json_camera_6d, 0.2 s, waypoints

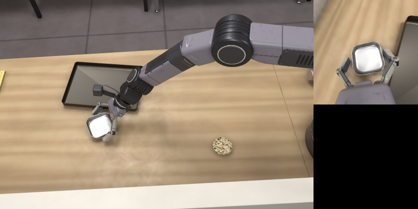R -170 64 892, -64 63 44, -42 -76 49, 85. Camera 792, -4 -54 -84
{"arm": {"position": [-0.170, 0.064, 0.892], "rotation": [-0.642, -0.130, -0.756, -0.422, -0.763, 0.489], "gripper": 0.085}}

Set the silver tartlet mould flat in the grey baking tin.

{"arm": {"position": [-0.169, 0.064, 0.892], "rotation": [-0.636, -0.137, -0.759, -0.421, -0.763, 0.490], "gripper": 0.070}}
